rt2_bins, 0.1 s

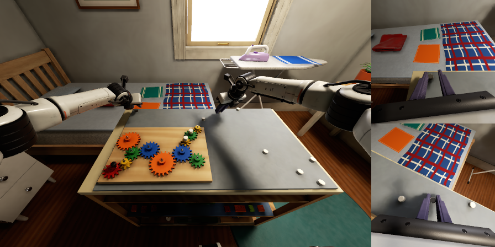R 717 -268 44, 46 11 -88, 24 -97 0, 19. L 796 223 59, 70 3 -72, 4 -100 0, 33. Base. Camera 152 -8 490, 73 -8 -68, -10 -99 0

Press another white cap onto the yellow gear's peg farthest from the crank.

0 118 140 135 128 128 136 255 128 128 128 128 128 128 189 128 128 128
